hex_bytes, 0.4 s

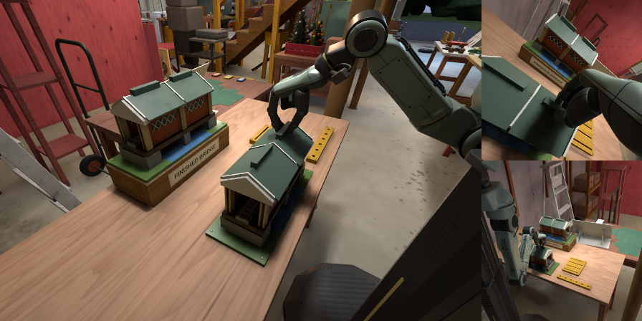R 125 284 549, -1 100 3, -86 -2 51, 11, tips 20 41 149, 30 70 150, 8 71 150, -13 52 67. Base. Camera 508, 1 59 81, 100 -2 0

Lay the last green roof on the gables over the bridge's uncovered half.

801800814800800800F417E672383E81386882780484B825800800800800800800
